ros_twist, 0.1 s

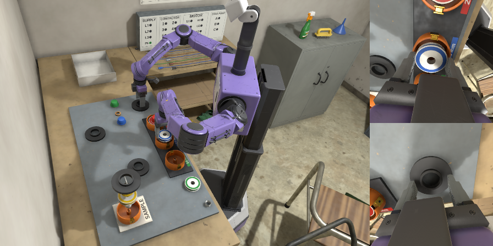R 526 -104 50, 0 0 -100, 45 -90 0, 68. L 354 169 91, 0 0 -100, -90 -44 0, 67. Base. Camera 268 1139 1078, 0 -73 -68, -99 -8 9

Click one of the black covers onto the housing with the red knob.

right_twist: {linear: {x: 0.003, y: 0.002, z: -0.020}, angular: {x: 0.00, y: 0.00, z: 0.00}}
right_gripper: {position: 0.068}
left_twist: {linear: {x: 0.000, y: -0.004, z: -0.021}, angular: {x: 0.00, y: 0.00, z: 0.00}}
left_gripper: {position: 0.058}
cmd_vel: {linear: {x: 0.000, y: 0.000}, angular: {z: 0.00}}
